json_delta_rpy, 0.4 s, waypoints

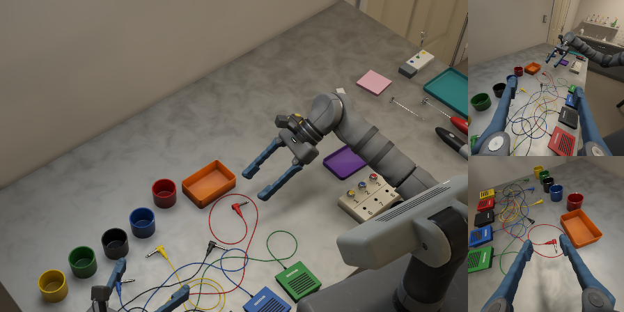R 590 -49 95, -4 78 -62, 100 4 -1, 60. L 371 296 229, 60 -75 -29, -78 -63 2, 124. Camera -302 466 1364, 59 -30 -75, -44 -90 1

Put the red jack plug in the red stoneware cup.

{"right": {"position": {"x": 18.6, "y": 15.9, "z": -20.6}, "rotation": {"roll": -1.6, "pitch": -0.4, "yaw": 0.6}}, "left": {"position": {"x": -0.1, "y": 0.1, "z": 0.0}}}
